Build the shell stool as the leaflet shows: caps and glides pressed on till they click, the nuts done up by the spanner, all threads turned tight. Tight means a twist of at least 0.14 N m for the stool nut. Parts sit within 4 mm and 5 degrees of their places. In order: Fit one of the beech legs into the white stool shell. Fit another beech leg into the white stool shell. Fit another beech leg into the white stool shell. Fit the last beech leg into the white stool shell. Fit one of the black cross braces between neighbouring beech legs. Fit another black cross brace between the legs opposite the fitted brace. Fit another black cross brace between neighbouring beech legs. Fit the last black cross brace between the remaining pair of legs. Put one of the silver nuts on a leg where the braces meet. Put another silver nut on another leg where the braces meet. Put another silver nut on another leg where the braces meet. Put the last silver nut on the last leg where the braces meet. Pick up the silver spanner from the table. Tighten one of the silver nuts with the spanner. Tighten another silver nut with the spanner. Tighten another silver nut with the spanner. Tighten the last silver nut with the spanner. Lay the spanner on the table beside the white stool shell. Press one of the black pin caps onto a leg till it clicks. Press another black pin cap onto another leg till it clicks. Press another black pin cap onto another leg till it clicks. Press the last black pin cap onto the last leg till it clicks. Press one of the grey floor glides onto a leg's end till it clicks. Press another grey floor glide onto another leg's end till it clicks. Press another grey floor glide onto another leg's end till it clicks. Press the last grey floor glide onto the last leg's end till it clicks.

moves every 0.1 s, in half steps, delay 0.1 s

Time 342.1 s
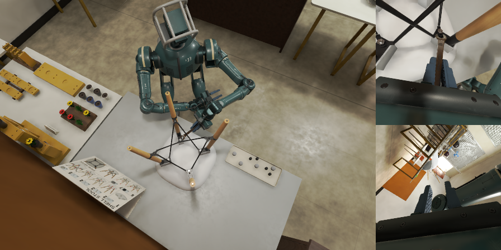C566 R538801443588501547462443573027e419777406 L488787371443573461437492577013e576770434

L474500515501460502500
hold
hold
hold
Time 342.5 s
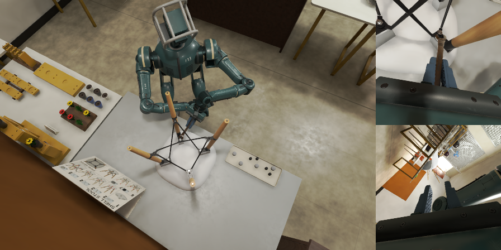C566 R538801443588501547462443573027e419777406 L484787373453573450421490560013e574769432

L490500506500488500500
L481500511500476500500
L475500512500468500500
L475500509500466500500
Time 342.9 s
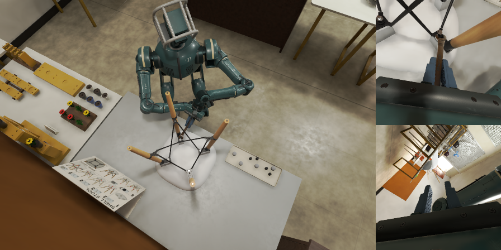C566 R538801443588501547462443573027e419777406 L481787375459573444414490550013e570769429

L478500506500470500500
L483502503498476501500
L487502498498484501500
L496500493
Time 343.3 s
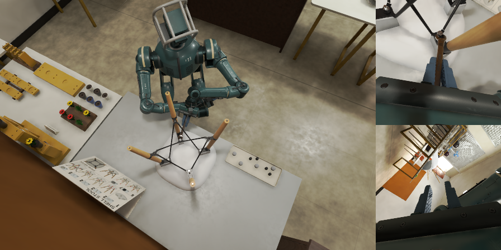C566 R538801443588501547462443573027e419777406 L477787376472572436405490530013e562768424

L507498492501506502500
L517498490501520502500
L525498488502534499500
L530498485499544498500
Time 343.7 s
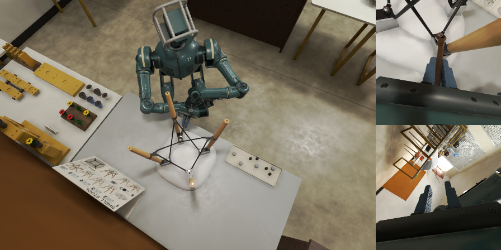C566 R538801444588501547462443573027e419777406 L479787374465572440409489539013e568769428

L531498482497548499500
L531498478497550499500
L529498474497552499500
L525498472496554498500
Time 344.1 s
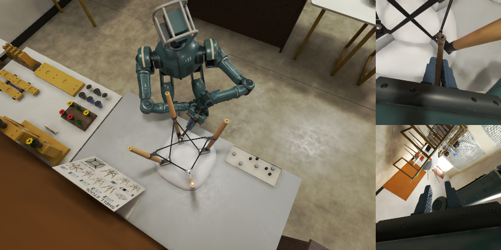C566 R538801443588501547462443573027e419777406 L485787369445572458431489571013e574771433

L523498468496554498500
L518498467496552498500
L515500466497550499500
L513500470497546499500
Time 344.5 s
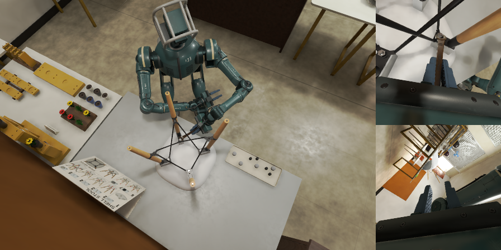C566 R538801443588501547462443573027e419777406 L490787362433573487471489595013e567771427

L513500486497526499500
L513500506497502499500
L506500527497474499500
L493498541499452498500
